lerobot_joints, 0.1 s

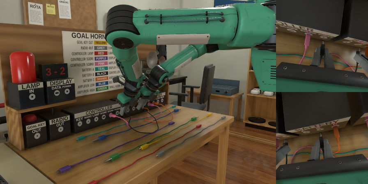R joints 88 4 -115 79 -121 54 -85, 689 77 55, 50 11 -86, -2 -99 -14, 11. L joints 92 39 -121 96 -124 41 -101, 692 201 55, 50 -13 -86, -2 -99 14, 11. Torso joints 657. Base. Camera -57 955 359, 64 -74 -19, -76 -65 0
{"right_j1.pos": 87.9, "right_j2.pos": 4.5, "right_j3.pos": -115.1, "right_j4.pos": 78.8, "right_j5.pos": -121.1, "right_j6.pos": 54.2, "right_j7.pos": -85.0, "right_grip.pos": 10, "left_j1.pos": 92.0, "left_j2.pos": 38.8, "left_j3.pos": -120.6, "left_j4.pos": 96.0, "left_j5.pos": -123.5, "left_j6.pos": 41.4, "left_j7.pos": -101.2, "left_grip.pos": 10, "t1.pos": 657.1, "forward.pos": 0.0, "left.pos": 0.0, "turn_left.pos": 0.0}

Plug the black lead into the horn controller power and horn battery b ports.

{"right_j1.pos": 87.3, "right_j2.pos": 4.0, "right_j3.pos": -115.1, "right_j4.pos": 76.9, "right_j5.pos": -120.7, "right_j6.pos": 53.5, "right_j7.pos": -86.1, "right_grip.pos": 0, "left_j1.pos": 91.6, "left_j2.pos": 38.0, "left_j3.pos": -120.6, "left_j4.pos": 94.3, "left_j5.pos": -122.8, "left_j6.pos": 40.8, "left_j7.pos": -102.1, "left_grip.pos": 0, "t1.pos": 657.2, "forward.pos": 0.1, "left.pos": 0.0, "turn_left.pos": 0.0}
